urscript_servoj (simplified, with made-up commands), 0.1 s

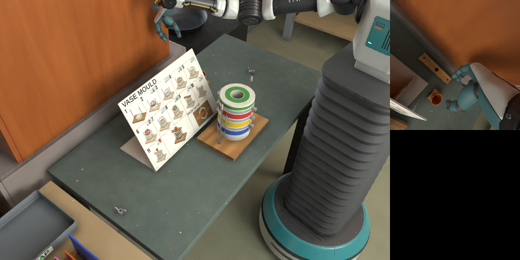R joints 46 58 49 27 -102 33, 343 -713 286, -23 40 -89, 22 -87 -44, 60, tips 14 10 124, 24 85 126, 7 84 125, -10 40 66, -21 39 60. Torso joints 444. Base. Camera 1218 333 1148, -48 -50 -72, -72 69 0
servoj([0.7957, 1.0099, 0.8476, 0.4643, -1.7726, 0.5791])
rq_move(97)
set_thumb([0.014, 0.010, 0.124])
set_index([0.024, 0.085, 0.126])
set_middle([0.007, 0.084, 0.125])
set_ring([-0.010, 0.040, 0.066])
set_little([-0.021, 0.039, 0.060])
set_torso([0.444])
set_base([0.000, 0.000, 0.0000])

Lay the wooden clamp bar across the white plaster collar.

servoj([0.5482, 1.0941, 0.9385, 0.6410, -1.6479, 0.7498])
rq_move(96)
set_thumb([0.015, 0.010, 0.124])
set_middle([0.007, 0.085, 0.125])
set_base([0.000, 0.000, 0.0002])
